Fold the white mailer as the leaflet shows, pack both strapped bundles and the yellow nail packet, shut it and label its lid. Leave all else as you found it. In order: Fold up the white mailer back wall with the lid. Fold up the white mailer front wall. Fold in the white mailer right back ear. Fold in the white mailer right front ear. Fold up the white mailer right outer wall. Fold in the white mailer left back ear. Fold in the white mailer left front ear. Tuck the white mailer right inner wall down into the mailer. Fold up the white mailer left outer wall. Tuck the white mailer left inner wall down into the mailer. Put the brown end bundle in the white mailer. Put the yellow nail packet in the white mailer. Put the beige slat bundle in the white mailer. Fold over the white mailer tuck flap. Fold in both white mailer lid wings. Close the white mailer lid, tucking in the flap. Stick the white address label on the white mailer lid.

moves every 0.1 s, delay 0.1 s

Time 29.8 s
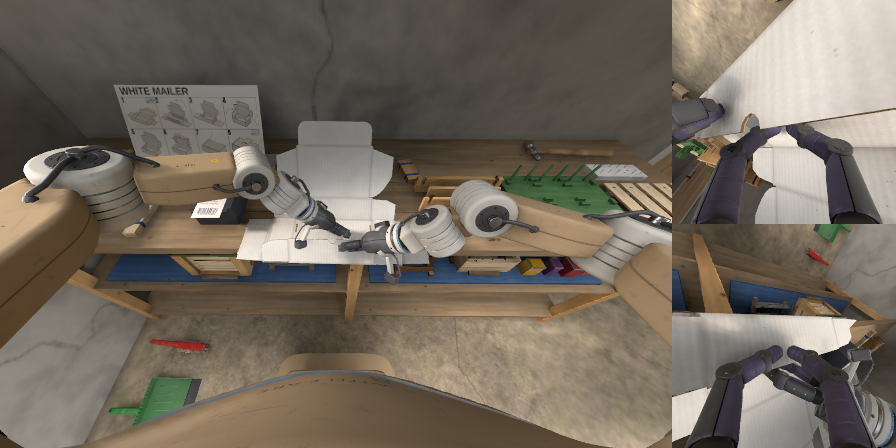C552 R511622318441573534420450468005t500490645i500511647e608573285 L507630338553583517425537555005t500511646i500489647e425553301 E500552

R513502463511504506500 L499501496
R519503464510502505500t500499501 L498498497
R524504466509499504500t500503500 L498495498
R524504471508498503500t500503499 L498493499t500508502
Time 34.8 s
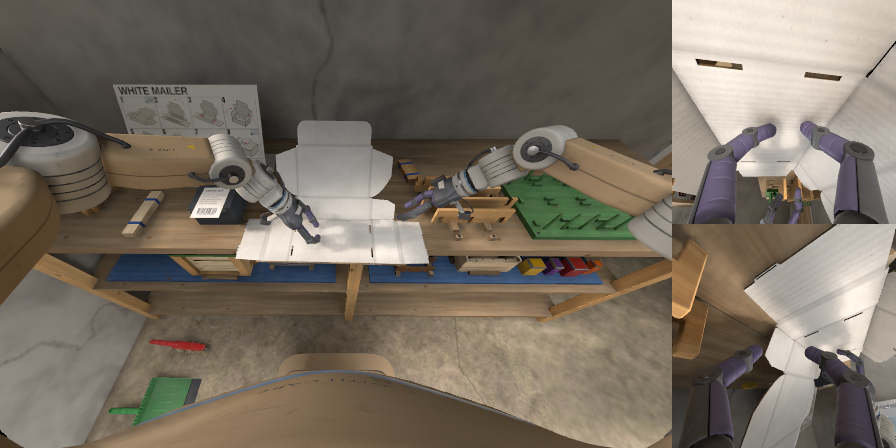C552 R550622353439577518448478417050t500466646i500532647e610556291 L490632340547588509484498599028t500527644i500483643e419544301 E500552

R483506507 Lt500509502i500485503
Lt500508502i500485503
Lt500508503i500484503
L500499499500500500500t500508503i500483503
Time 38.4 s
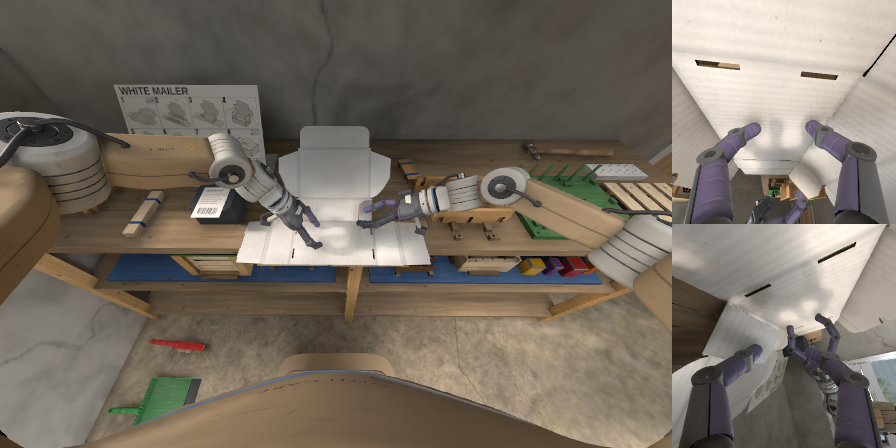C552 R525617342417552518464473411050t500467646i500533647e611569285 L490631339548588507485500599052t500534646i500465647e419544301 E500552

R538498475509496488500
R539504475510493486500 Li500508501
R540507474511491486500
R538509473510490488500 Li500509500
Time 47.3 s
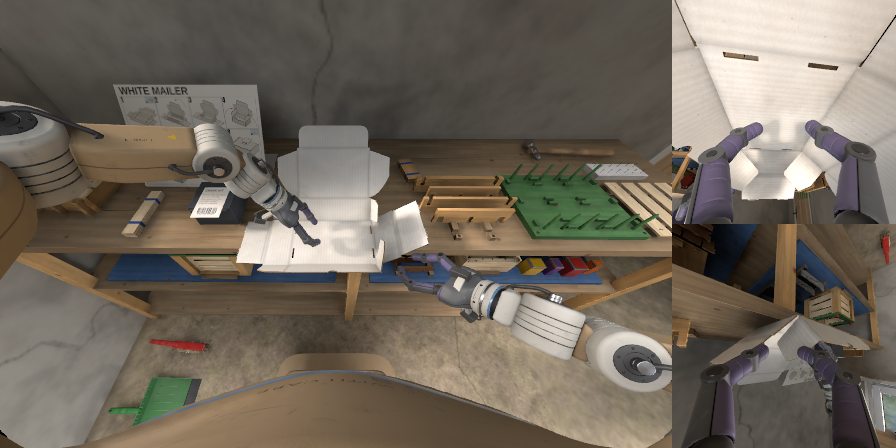C552 R544615307444551565424500434043t500469647i500529647e638571243 L488623337549587508483500599049t500533646i500467647e414540300 E500552

R485485499498492499500 L488485499
R487489501498495499500 L490488499499498498500
R487489502498496498500e495491527 L490489499499498498500
R486489502498496498500e494478537 L490490499499498498500
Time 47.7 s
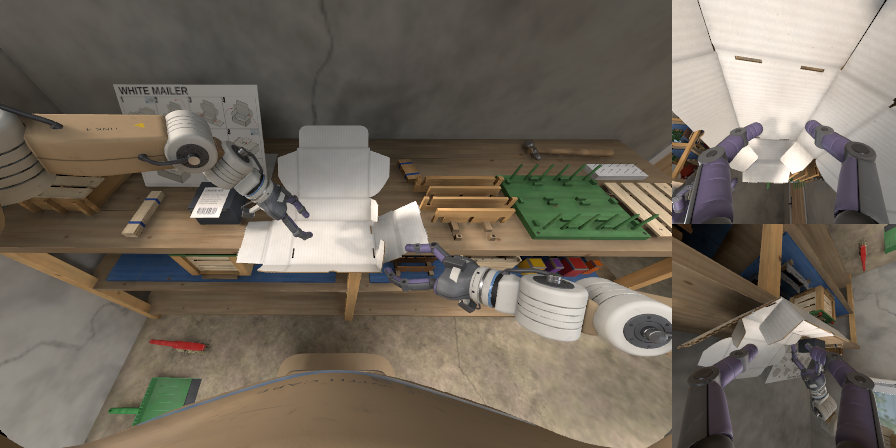C552 R538610307438553558432500427061t500461646i500539647e638567250 L484617337552585509480502598049t500533646i500467647e407537298 E500552

R483488507496497496500e487467553 L485487499499497497500
R476487515492500493500e468461573 L477485499498495496500
R470486525489504490500e444455586 L469484499497493495500
R466490535487509489500e426449584 L464486499496491495500
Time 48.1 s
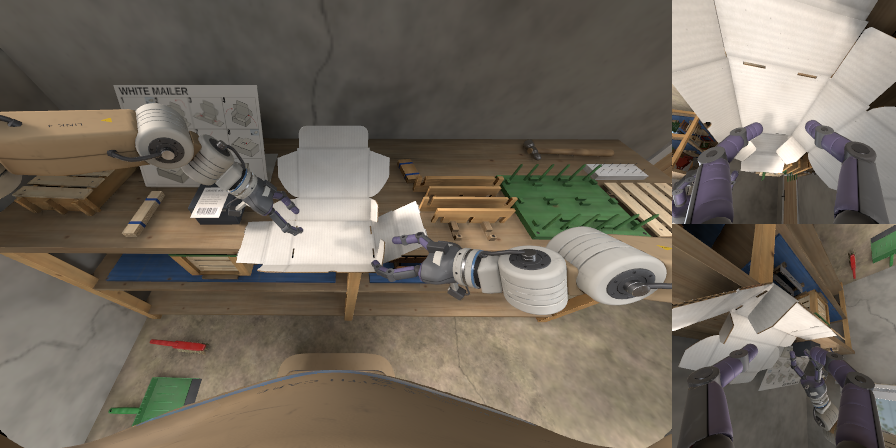C552 R528605312442564551433498426062t500461646i500539647e625553279 L475611337556582510473506596049t500533646i500467647e397535293 E500552

R466498538486513489500 L463491499495491495500
R467507536486516491500 L466496500495491496500
R469515535486519493500 L469500500496492496500
R474522534487521495500 L472504502496493496500
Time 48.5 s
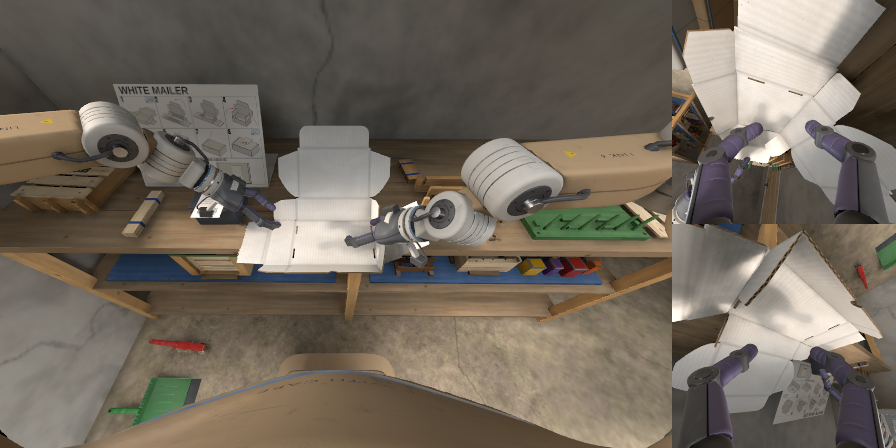C552 R518607326459578547421495439062t500461646i500539647e603541297 L463609337559580512463513592049t500533646i500467647e389536287 E500552

R479527532488522495500 L475506505497493497500
R486530530489522493500 L478506509498493498500
R492530527491520493500 L482507511498494498500
R497528521494517493500 L487507512499495498500
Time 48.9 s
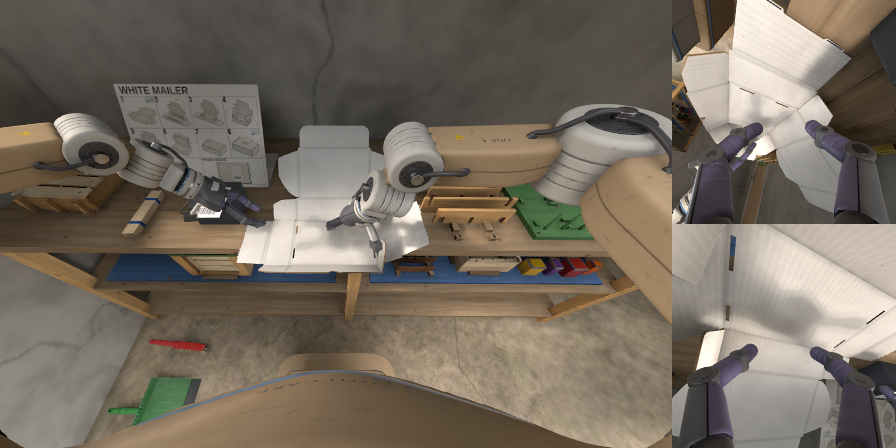C552 R510621341483589542405496470062t500461646i500539647e573543303 L452613341562577515454519587049t500533646i500467647e384539282 E500552

R500525514496512495500 L493507511499496499500
R501520508498507497500 L497507510
R501516504499504499500 L499507509500498500500
R501512501 L500507507
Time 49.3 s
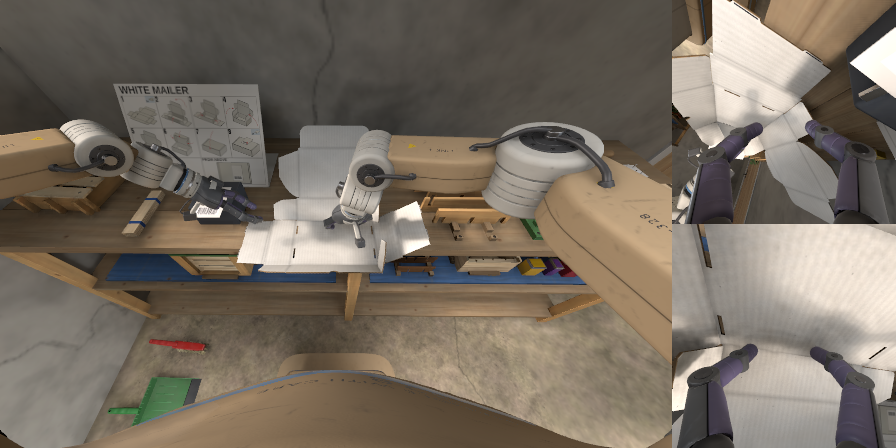C552 R510629345493591540402500481062t500461646i500539647e565547302 L449616345562577517451521585049t500533646i500467647e385541283 E500552

R501510500 L500506505499499500500
R501506499 L500503504499499500500
R502507500 L501502503
hold
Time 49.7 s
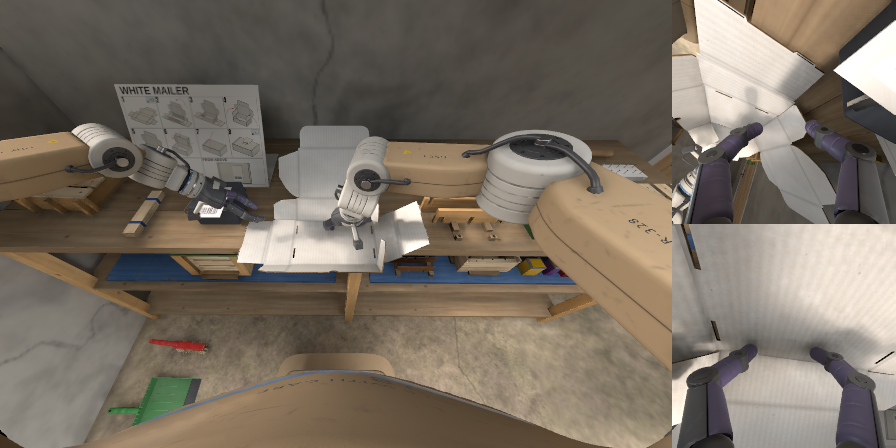C552 R510631346493591540402500482061t500460646i500538646e563549302 L449618348562577517450522584049t500533646i500467647e387543286 E500552

Ri500501501
hold
Ri500501501
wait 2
Ri500502502 L502498500
hold
L502498500
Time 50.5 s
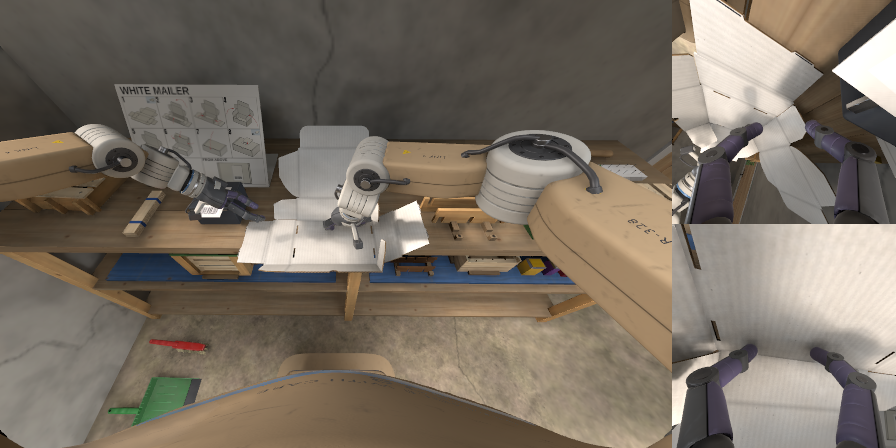C552 R510631346493591540402500482062t500461646i500539646e563549302 L449619349562577517450522584049t500533646i500467647e388543287 E500552

hold
Rt500499500
hold
L503501501499500501500
Ri500503502 L506504505498500503500
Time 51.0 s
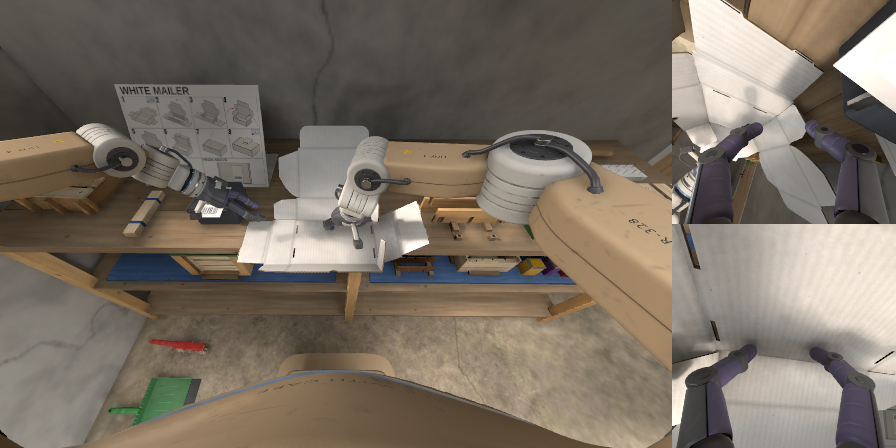C552 R510631346492591540402500482062t500460646i500538646e563549302 L449619349562577517450522584049t500533646i500467647e388543287 E500552

L511509511496499506500
L516515518494499509500
Ri500504502 L521516518495499508500
L525515514497499505500
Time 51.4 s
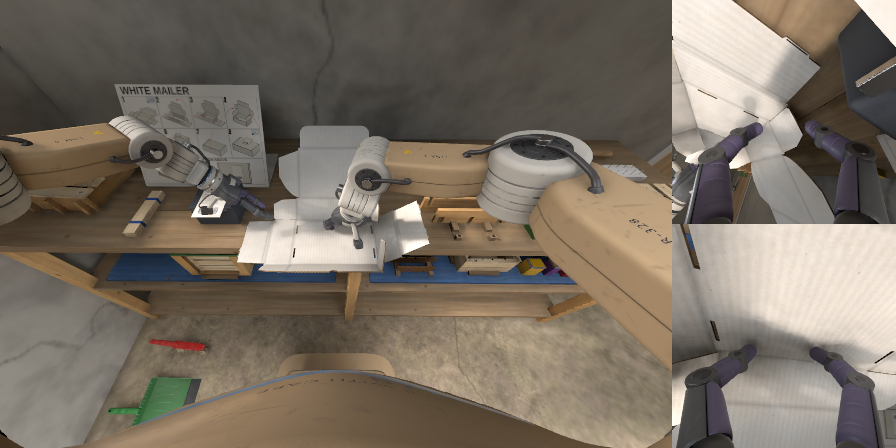C552 R510631346492591540402499482062t500460646i500538646e563549302 L454624355555583512448523582049t500533646i500467647e398543294 E500552

Rt500500501 L525509504501500499500
Ri500504502 L522501495505500493500
L515493485507500488500e470508486
Ri500504502 L507486479507500484500
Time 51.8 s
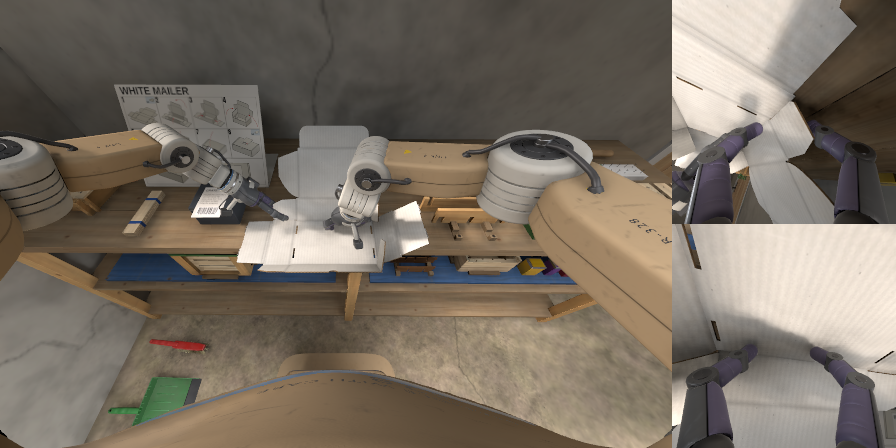C552 R510631346492591540402499482061t500461646i500538647e563549302 L463627356558580514448523582050t500534646i500467647e406547297 E500552

L504483474507500481500
Ri500505502 L507482473507500481500
L515483476506501483500
L523485480505502485500
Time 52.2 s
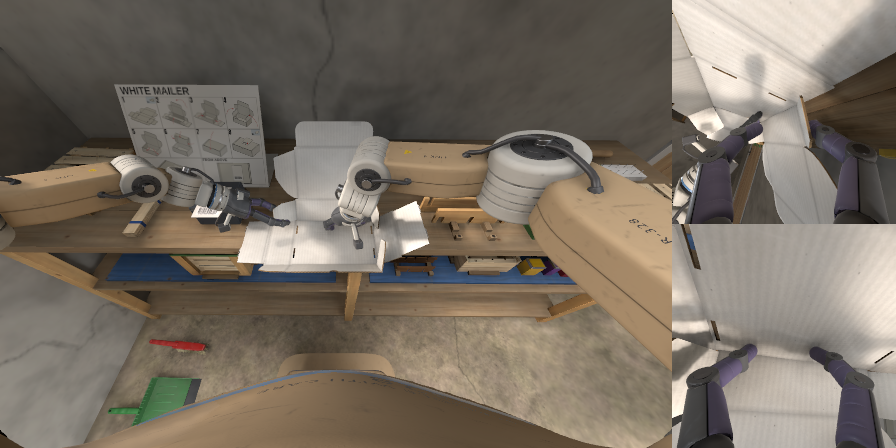C552 R510631346492591540402499482061t500460646i500538647e563549302 L466620346576562521454527585051t500535646i500467647e389552287 E500552

L529490487503504489500
Ri500506501 L532495496501506493500t500498499
L532500506501507497500
L530505513500508499500
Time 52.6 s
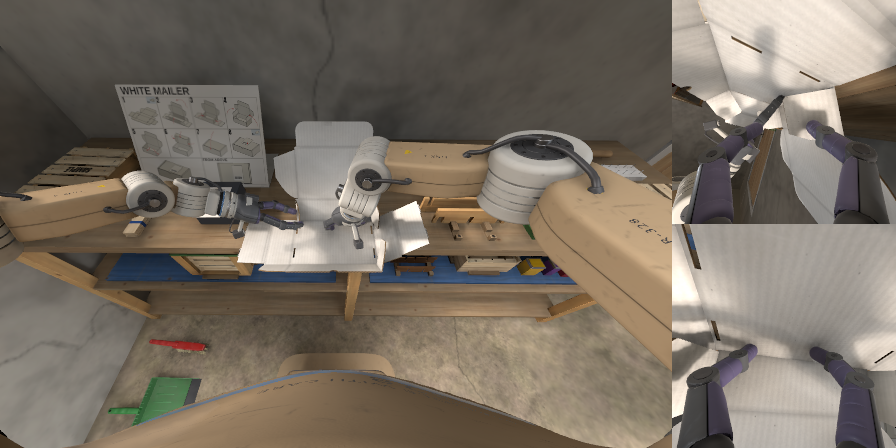C552 R510631347492591540402499482061t500461646i500538647e564549302 L478617342584550518463530588050t500534646i500467647e389556285 E500552

L523510517500507500500t500499500
Rt500499500 L519512518500506500500
L512509513
Ri500506502 L506504507
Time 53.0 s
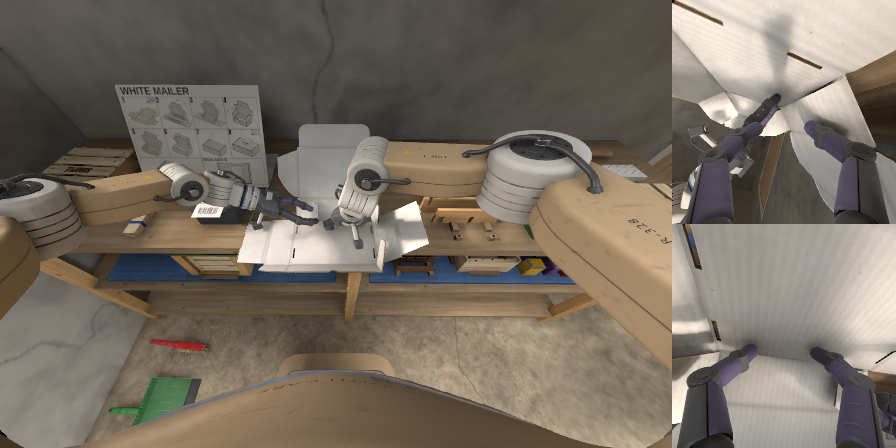C552 R510631346492591540402500482062t500461646i500539646e563549302 L487622349586550510473530591048t500532645i500467647e405560294 E500552

R501507499 L497498497t500501501
L489492487500497500500t500502501
L480488479501495501500
L473486474503494503500
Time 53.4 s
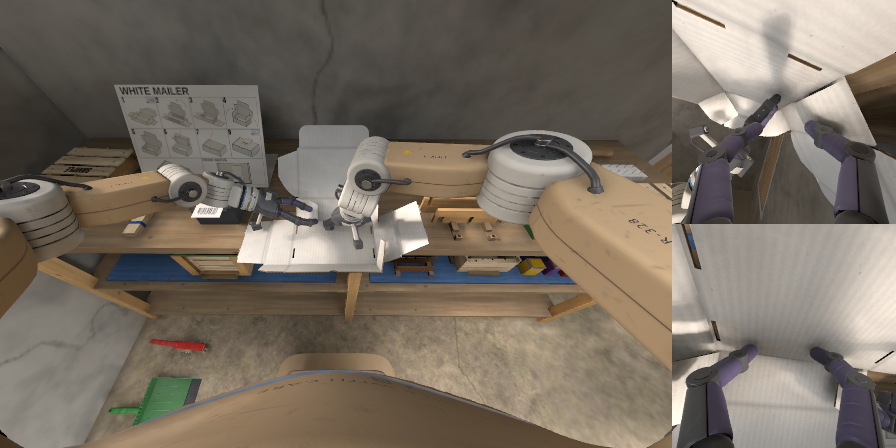C552 R510631346492591540402499482062t500461646i500539646e563549302 L485620347586550512470530591049t500533646i500467647e401559293 E500552

L467488473505497506500t500501500e460482477
L464493474507501509500
Ri500507502 L462499475509504512500
L461504475510507513500
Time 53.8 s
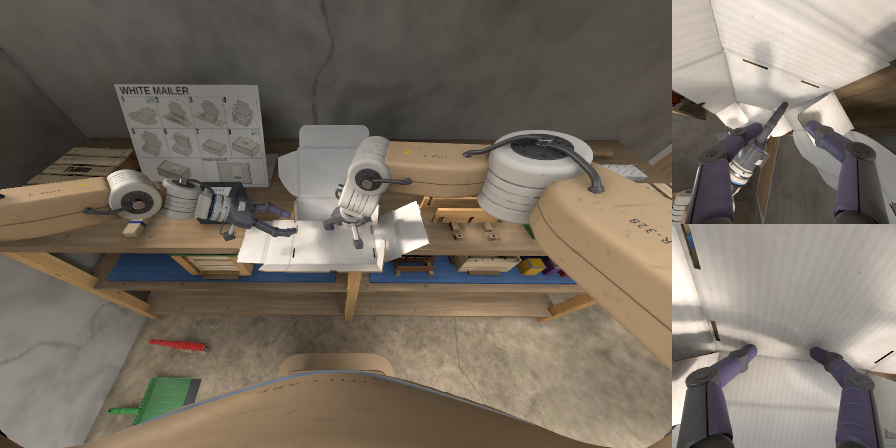C552 R510631346492591540402499482062t500460646i500538646e563549302 L471617337580557519465519592050t500534646i500467647e385553283 E500552

L460508473510509513500
Ri500508502 L461511471510510512500
L464514469509511512500
L469515469508510511500
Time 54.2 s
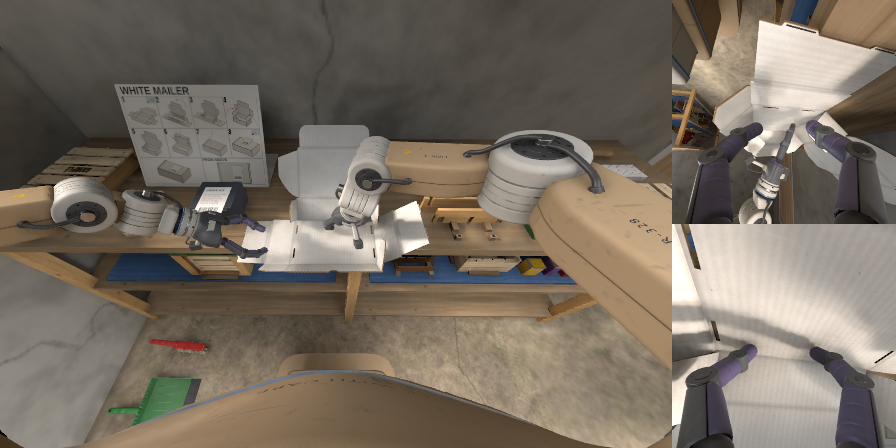C552 R510631347492591540402499482062t500460646i500538647e564549302 L452622324570569519476497597050t500534646i500467647e373547270 E500552

L481515470505508510500
R502507499500500499500 L494516473503506510500
L510513480501504509500
Ri500509501 L522507488500502506500
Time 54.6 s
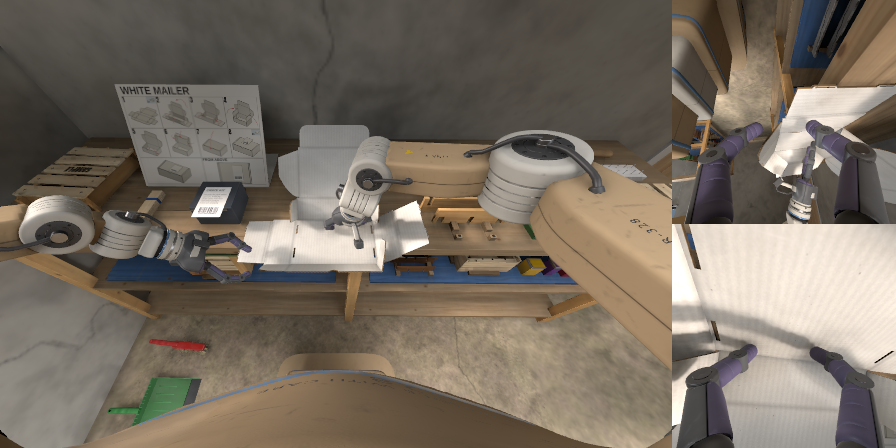C552 R510631347492591540402499482062t500461646i500539647e564549302 L448629313562576517486489598050t500534646i500467647e371547266 E500552

L528500497e513501520
L527494505500500500500e513497520
L520489514501500495500e509499513
R501507499t500498501 L511486521502500490500
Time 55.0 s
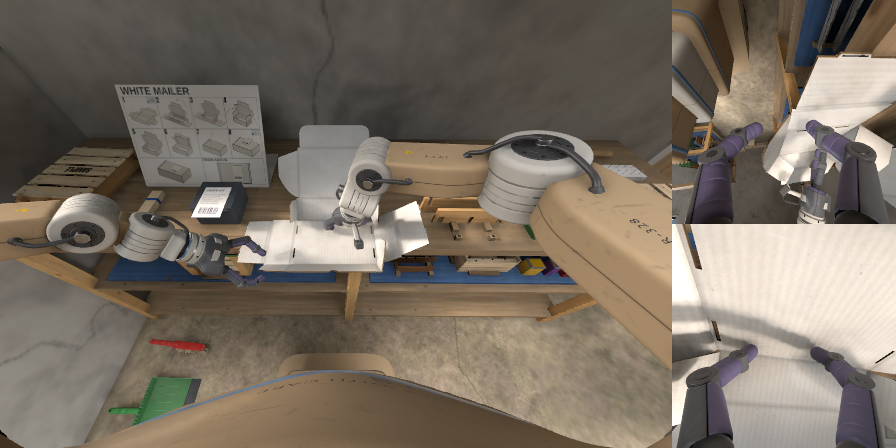C552 R510631347492591540402499482062t500461646i500539646e564549302 L458628314561577517487489598050t500534646i500467647e375547272 E500552

L507484526504500486500
L507484528505500484500
L513485527505500484500
L520487523504500485500
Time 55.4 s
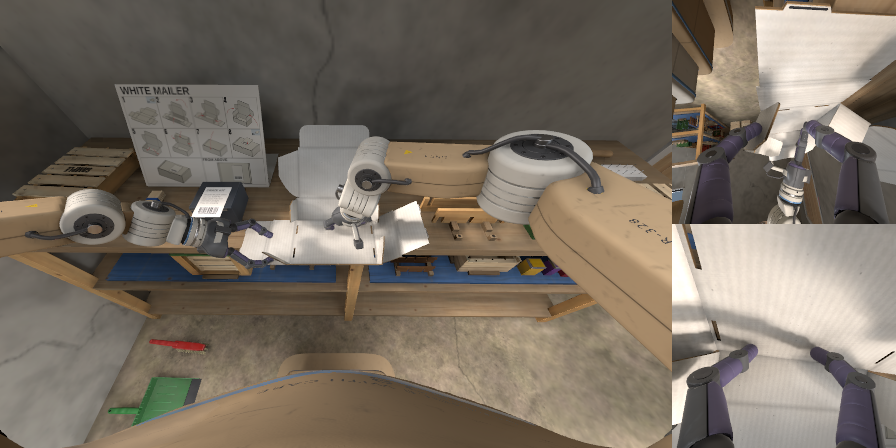C552 R510631347492591540402500482062t500461646i500539646e564549302 L462621326576561521484486598052t500534646i500466647e376550274 E500552

L528490516504500488500
L532494507503499492500
Rt500497501 L533498498i500502500
L531501489
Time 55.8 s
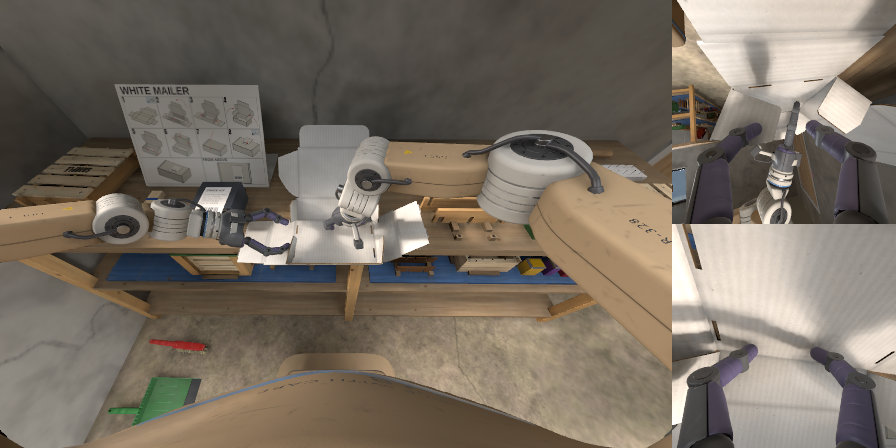C552 R510631346492591540402500482062t500461646i500539646e563549302 L472619330583551523483485597051t500534646i500467647e380554277 E500552

Ri500508502 L527505482500500499500i500501500
Rt500497500 L524508478
L517509481500500500500
Rt500497500 L510506488
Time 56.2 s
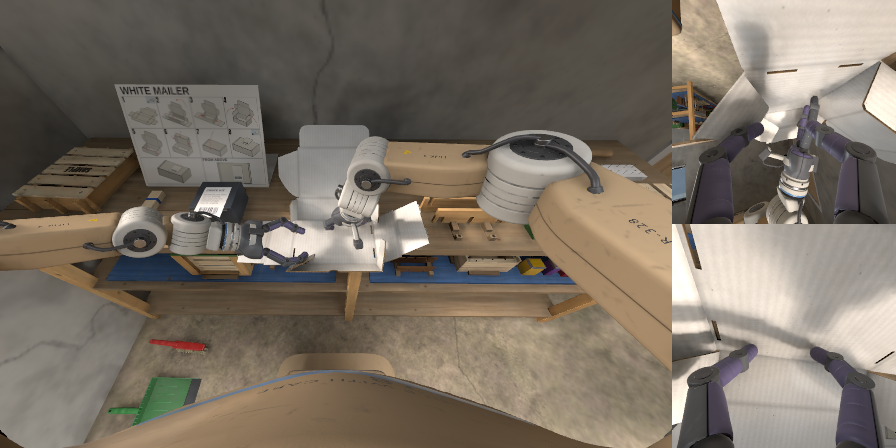C552 R510631347492591540402500482062t500461646i500539646e563549302 L483622323584550523482485597049t500534646i500469647e383560279 E500552

Ri500509502 L503501496i500499500
L497498503i500498500
L487494513e497490501
L477490522499499501500
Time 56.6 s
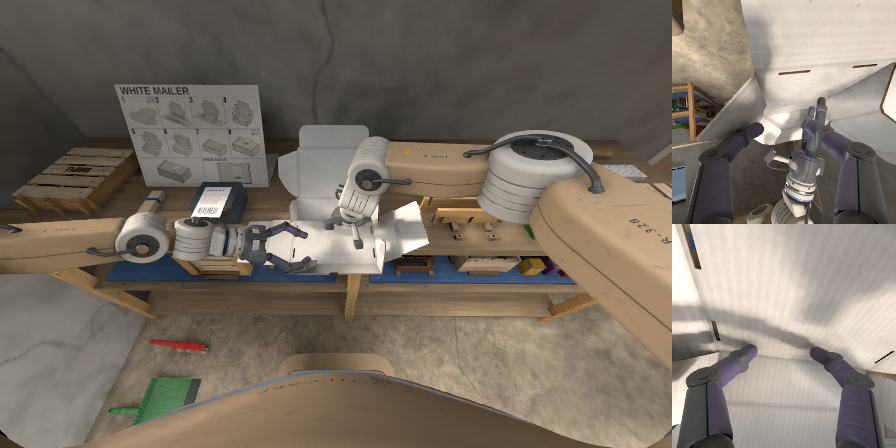C552 R510631347492591540402499482062t500461646i500539647e563549302 L482622324584550523482485597050t500534646i500468647e383559279 E500552

L468488526496497502500i500498500
L464490524492495503500i500499500
Ri500510501 L461494520489493505500
L461497516486492507500
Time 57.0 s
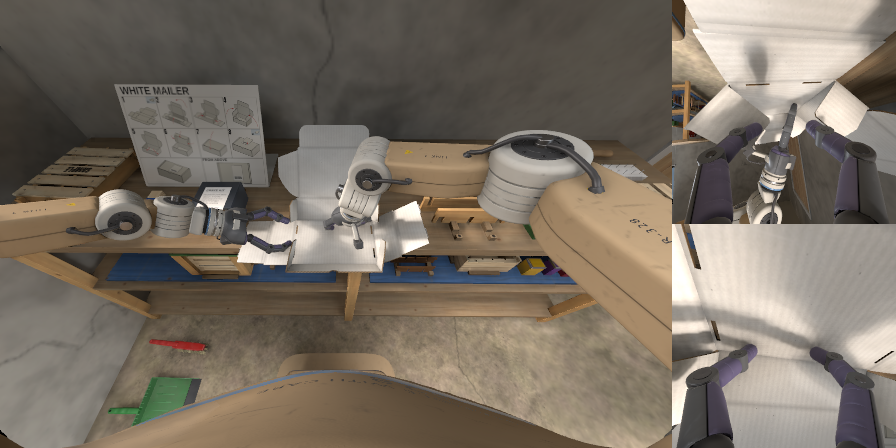C552 R510631346492591540402499482062t500460646i500538647e564549302 L469618333581554523478492597051t500534646i500467647e381554278 E500552

L466498512486492506500
L477499507490494505500
L487500503494497503500
hold
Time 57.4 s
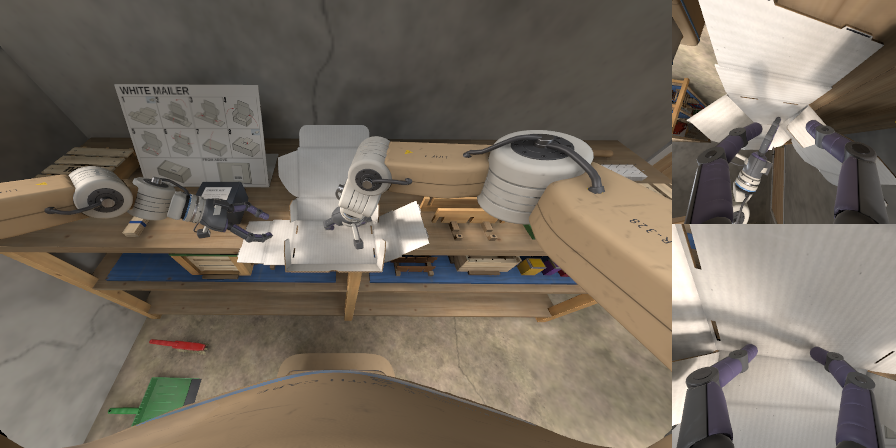C552 R510631346492591540402499482062t500461646i500539646e564549302 L457619337574564521468506595051t500534646i500467647e379549277 E500552

hold
hold
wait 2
Ri500510502 Lt500512501i500488501
Rt500496501 Lt500538498i500464499
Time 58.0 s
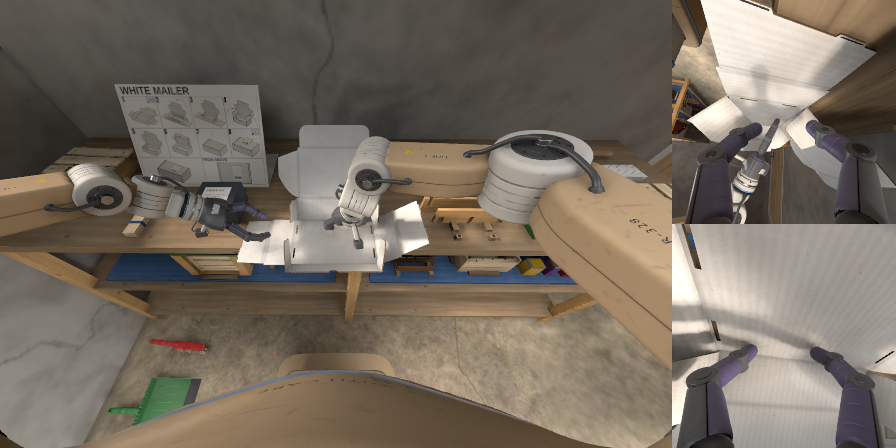C552 R510631346492591540402499482062t500461646i500539646e564549302 L456619337574564520468507595051t500534646i500466647e379548278 E500552

Lt500555488i500447491
Ri500511501 Lt500551481i500444481
Ri500511501 Lt500532483
Lt500515489i500480487
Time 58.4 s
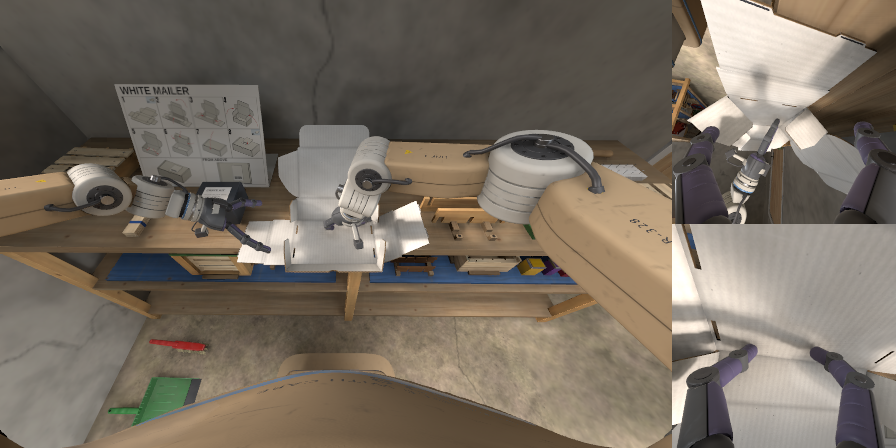C552 R510631346492591540402500482062t500461646i500539647e564549302 L456619337574564520468507595126t500592634i500410637e379548278 E500552

Rt500496500
Lt500505495
Lt500501498i500499499
L501499498
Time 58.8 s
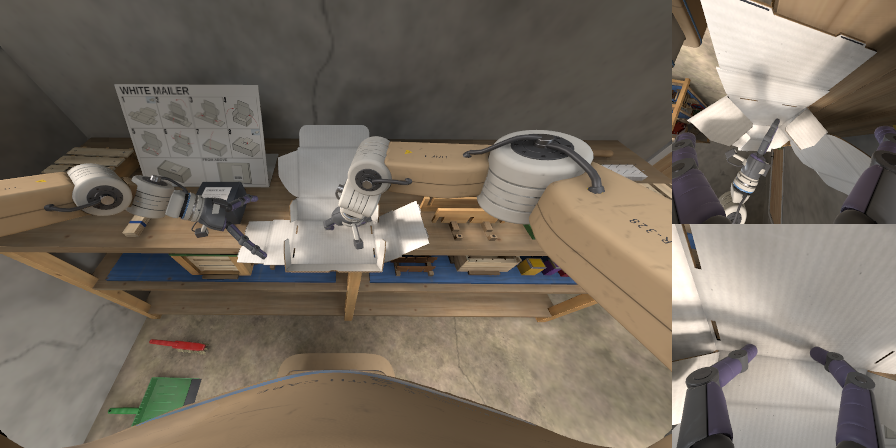C552 R510631346492591540402499482062t500460646i500539646e564549302 L456619337574564520468507595126t500602626i500398628e379548278 E500552

L500502494502502498500
Ri500511501 L500506488504503496500
L502511482506505494500
L506514480507505494500
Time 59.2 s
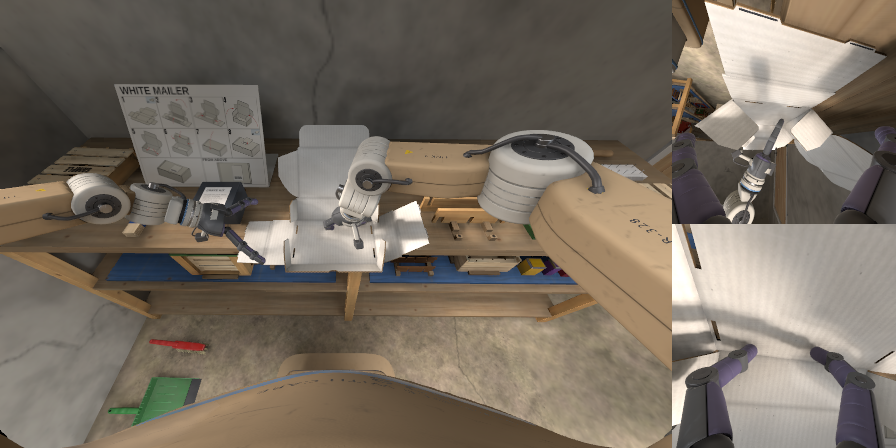C552 R510631346492591540402499482062t500460646i500539646e564549302 L456621334577561520471504596126t500602626i500398628e378550276 E500552

L514514483506504495500
Ri500512502 L521511488504502496500
L527508494503501498500
L528505499e512507512
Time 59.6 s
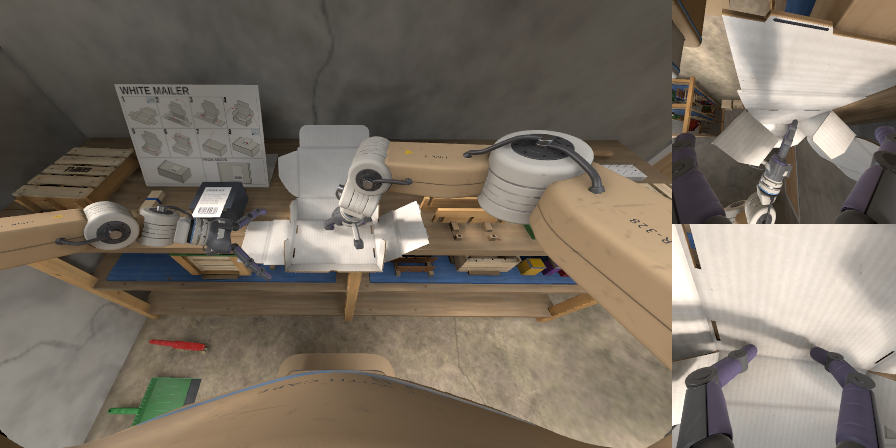C552 R510631347492591540402499482062t500460646i500539646e564549302 L462626328582554520476499597126t500602626i500398628e377556274 E500552

L525503503499499500500
L522502506497499500500
L515502512494500499500
Rt500497501 L509503517492502499500
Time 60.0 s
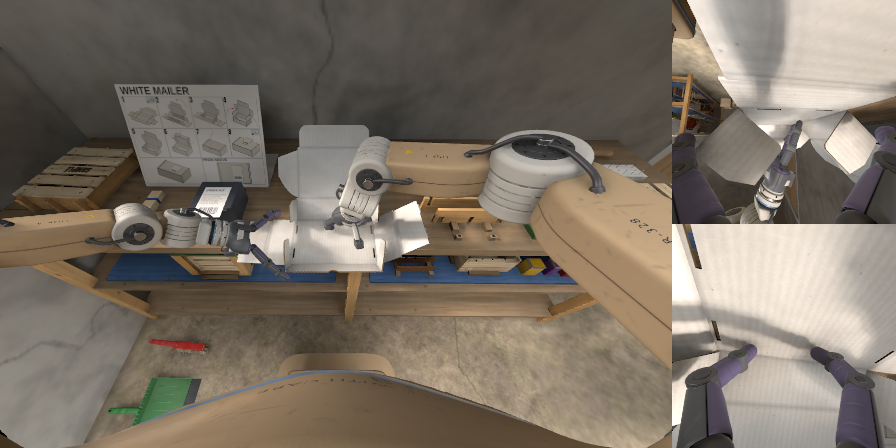C552 R510631347492591540402499482063t500460646i500539647e564549302 L472628330582554520476501597126t500602626i500398628e382558279 E500552

L506503518491503499500
L506501515492505499500
Ri500512501 L508499509496507499500
L509499505499509499500
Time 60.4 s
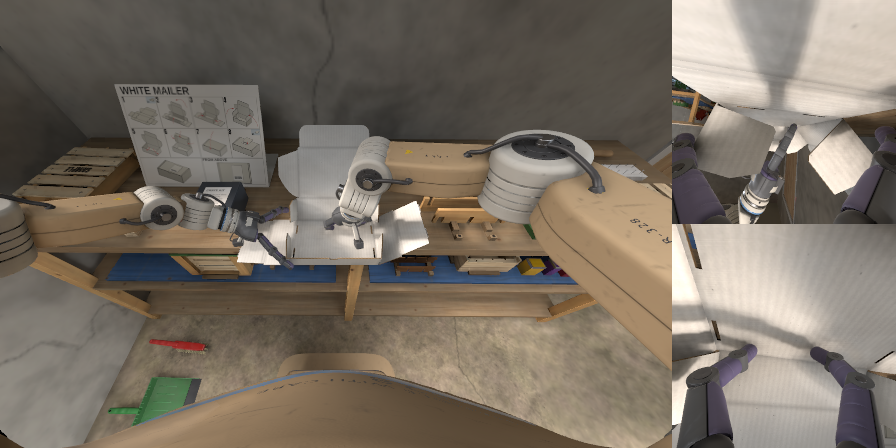C552 R510631347492591540402499482062t500460646i500539647e564549302 L474629336584554508482513598126t500602626i500397628e391559286 E500552

L510499501500509499500i500501501
L510498501501509499500
L508497500503507500500
L507495499504505500500
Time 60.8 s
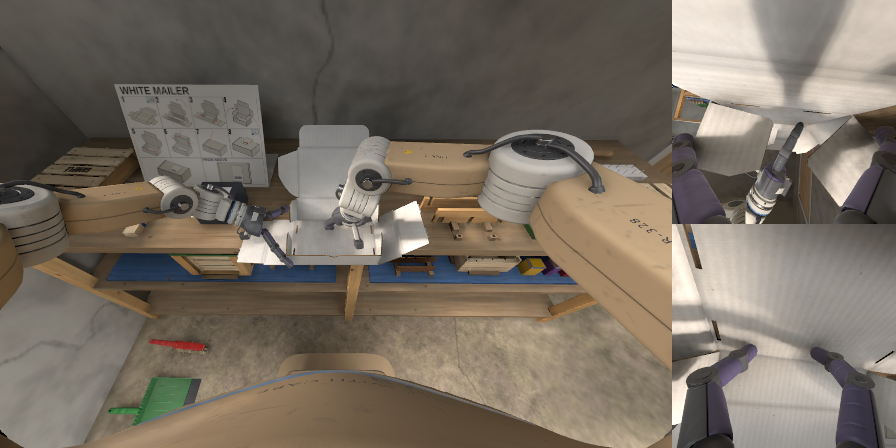C552 R510631346492591540402500482062t500460646i500539647e564549302 L478629337585552497496513599126t500602626i500396627e399559291 E500552

L505493497506503500500i500502502
Rt500497500 L504492497508502501500
L503493497507501501500i500503502
L503494498505500500500
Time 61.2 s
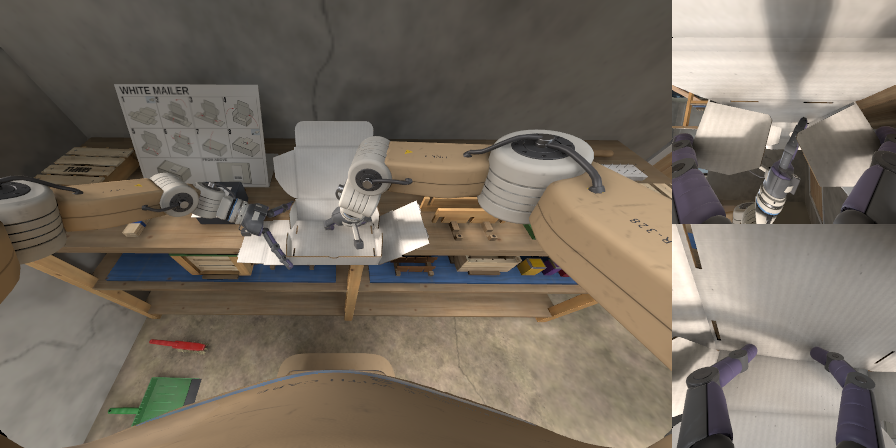C552 R510631346492591540402500482063t500460646i500539647e564549302 L479627336585553498500504600126t500602626i500396627e399558291 E500552

Li500503502
Lt500499500
hold
hold
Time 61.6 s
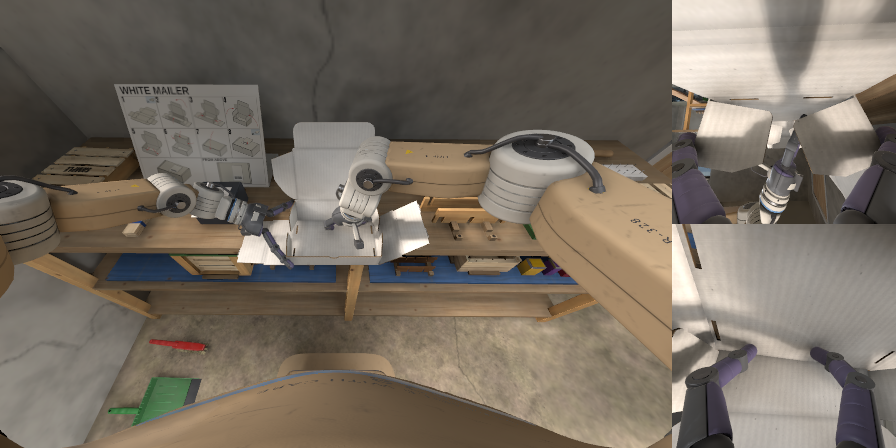C552 R510631346492591540402499482063t500460646i500539646e564549302 L479626336585553499500502600126t500601626i500399629e397557291 E500552

Li500499500
Rt500498500 L502498499t500497503i500504503
Lt500493506i500512509
Rt500498501 L501497499t500489508i500521514
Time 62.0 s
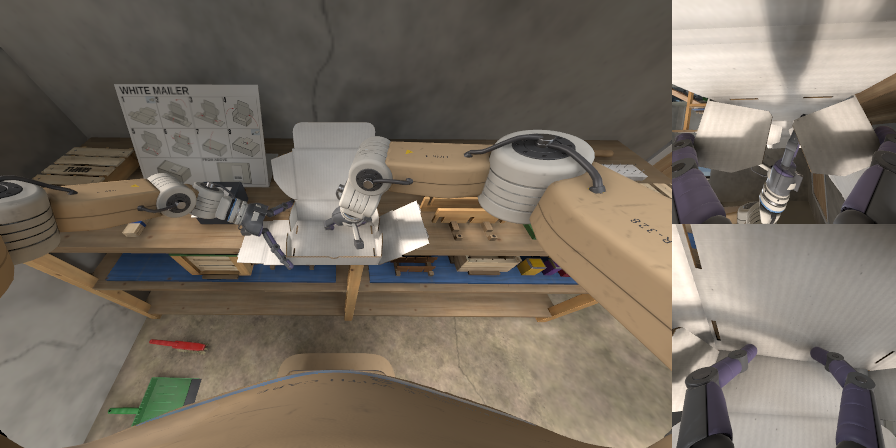C552 R510631346492591540402499482063t500460646i500539646e564549302 L479626336585553499500502600126t500599628i500400630e397557291 E500552

L500496499t500488508i500521513
L500496499501500501500t500490506i500519510
L500496500t500492505i500515507
L500496500t500490507i500515506
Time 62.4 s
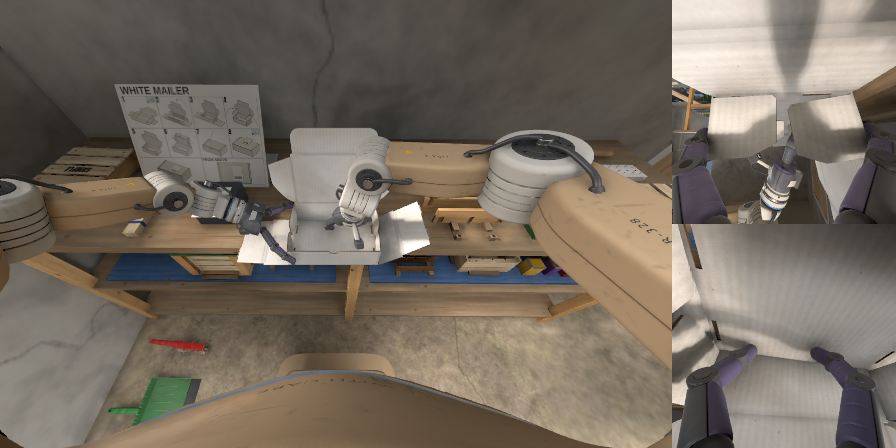C552 R510631347492591540402500482063t500460646i500539646e564549302 L478625336585553499501501600126t500589635i500414639e397557291 E500552

L499496500501499500500t500494505i500508503
L499495500t500498502i500503501
Lt500502499i500499500
R501507497 L500496500t500503498i500498499
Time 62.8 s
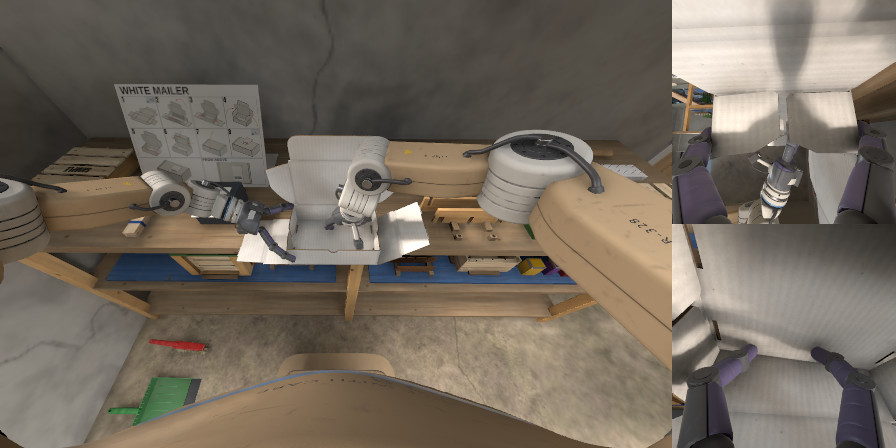C552 R510631347492591541402500482063t500461646i500540646e563549302 L477624336585553500500500600126t500585639i500417640e395556290 E500552

Lt500502499
Lt500501500
Rt500497500 Lt500501500
Ri500511501 Li500500501
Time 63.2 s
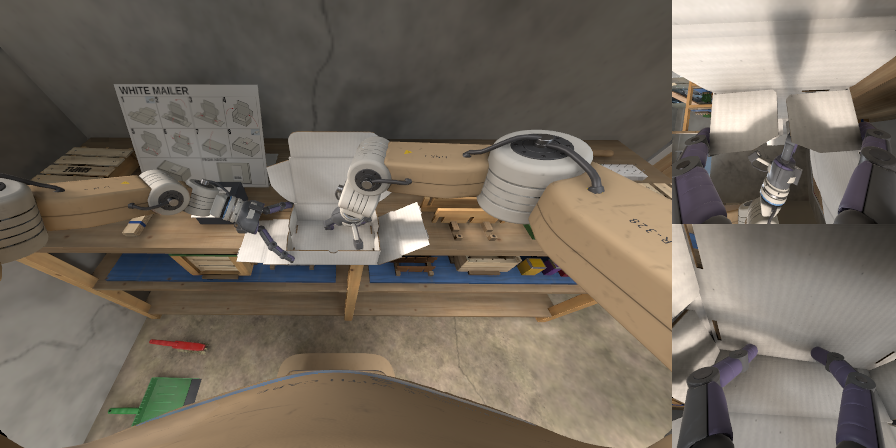C552 R510631346492591541402500482063t500461646i500540646e563549302 L477624336585553500500500600126t500588637i500414638e395556290 E500552

Li500499500
hold
hold
Ri500510501
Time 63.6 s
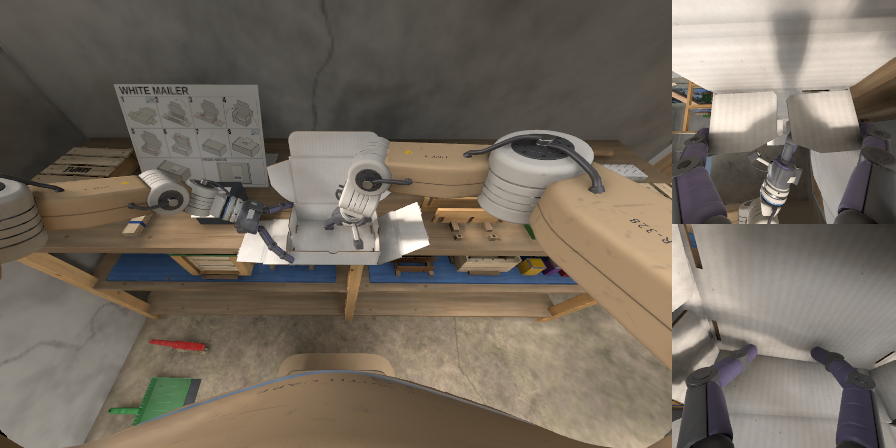C552 R510631346492591541402499482063t500460646i500540646e563549302 L477624336585553500500500600126t500589637i500412638e395555290 E500552

Rt500495500i500513501
R500501496
R499494495500500500500
R495481491503498501500t500499500
R492468489506495502500t500502500i500499500e508481503
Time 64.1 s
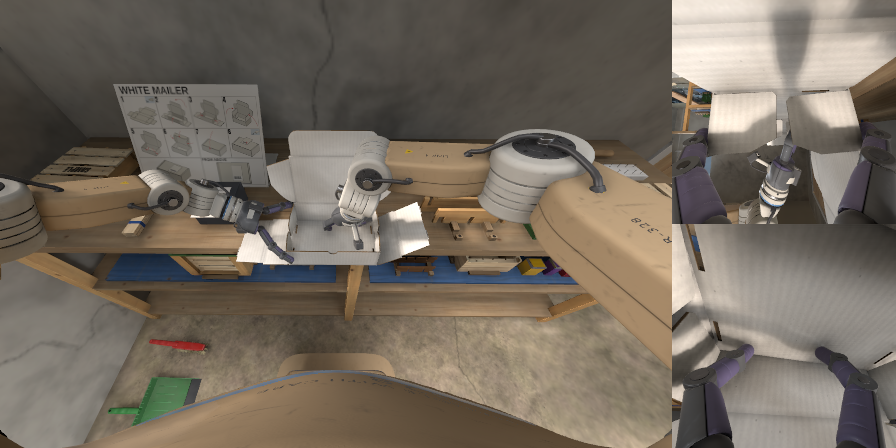C552 R510630345492591541402499482078t500456646i500550648e564547302 L477624336585553500500500600126t500589637i500412637e395555289 E500552

R496464485509492504500i500492499
R504465485510491505500t500502500i500490499
R519468487510492504500
R534471490508494503500
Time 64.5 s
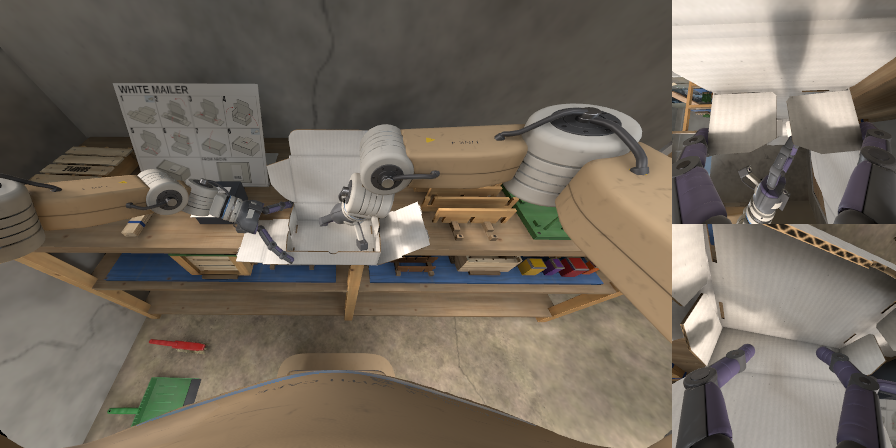C552 R509615340482584551404497471069t500458646i500543647e575540303 L477624336585553500500500600126t500589637i500412637e395555289 E500552

R545473491507495503500
R551472491507496504500
R552475491506497503500
R553479491506497503500e565494474
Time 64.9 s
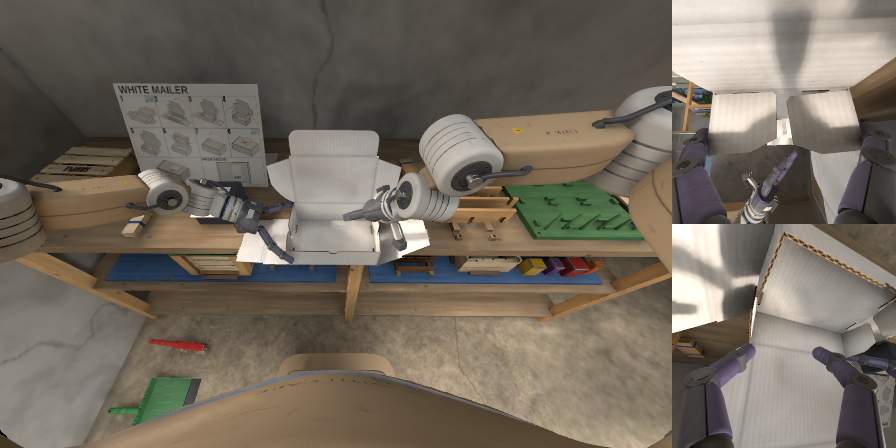C552 R524605337475578557406496465067t500458646i500542647e593536300 L477624336585553500500500600126t500589637i500412637e395555289 E500552

R554486491507498502500e566502466 Le503499502
R555492491507498502500e567511456
R554499492507499502500 L501497499501500500500
R554508491507500502500 L500501498
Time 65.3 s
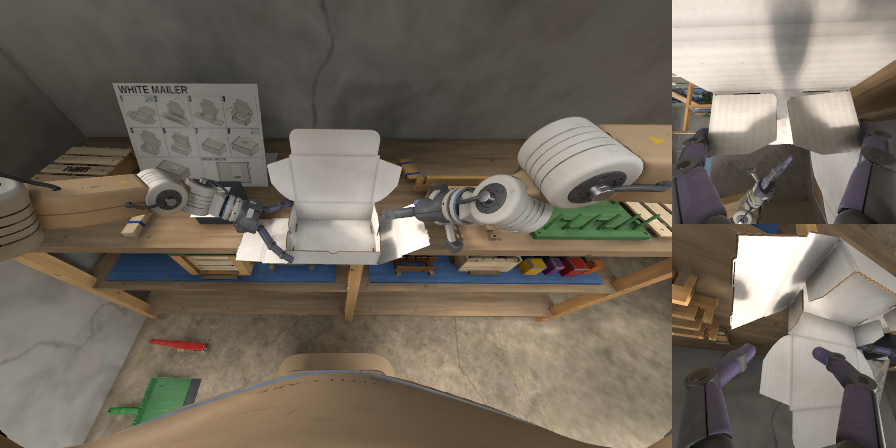C552 R548599334470571564408496461067t500458646i500542647e626539281 L477624336585553500500500600126t500589637i500411637e395555289 E500552

R555509491508500502500
R556510491508500502500
R552511491509500502500
R545513492509501502500
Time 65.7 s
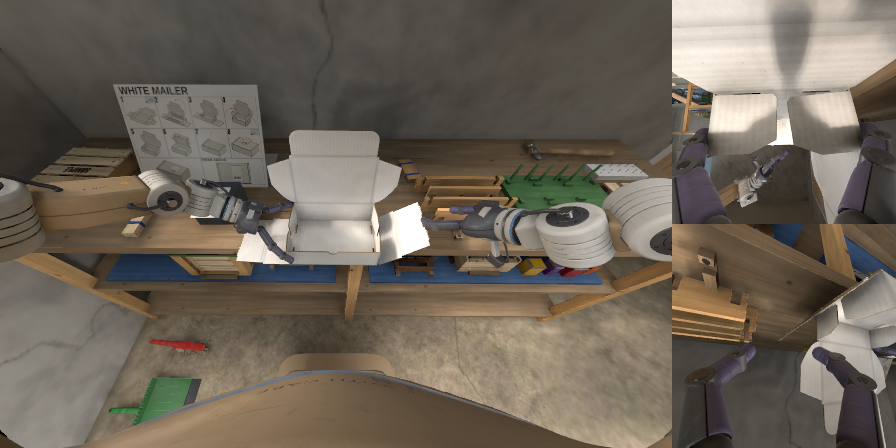C552 R570604331468563571408497461067t500458646i500541647e643546252 L476624336585553500500500600126t500589637i500411637e394555289 E500552

R530516491509502502500
R514519491509503502500
R496523491509503502500
R482525491509503502500
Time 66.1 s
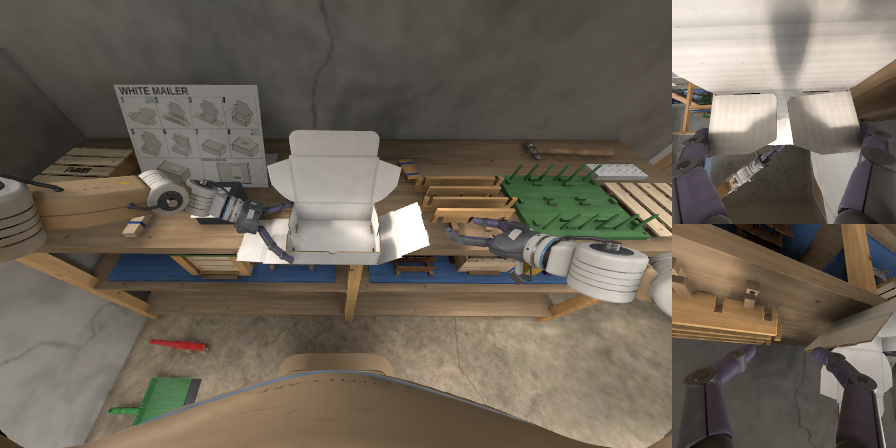C552 R580610328469555577407499463067t500458646i500541647e645547243 L476624336585553500500500600126t500589637i500411637e394555290 E500552

R474521493507501502500
R471515496505498502500e486530522
R470506500504495502500e488519521
R471497503502493501500
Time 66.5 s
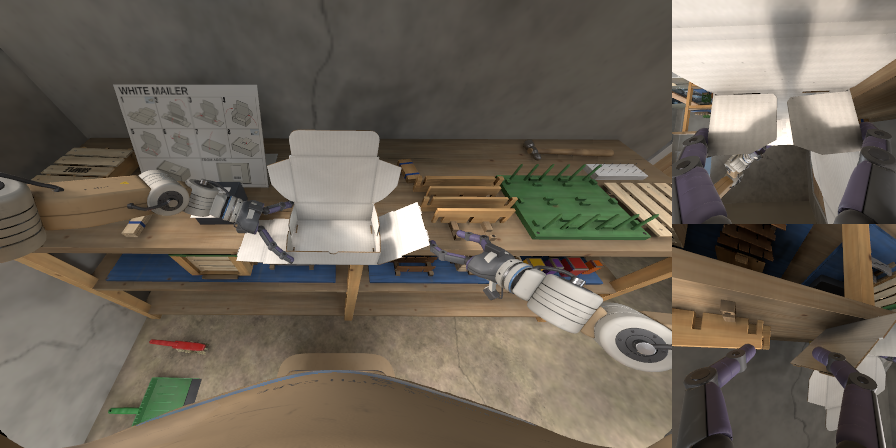C552 R570620325467546582407500463067t500458646i500541647e640561252 L477624336585553500500500600126t500589637i500411637e394555290 E500552

R475489504500494500500
R477483505498495499500
R479482507495496498500
R480482510493496497500
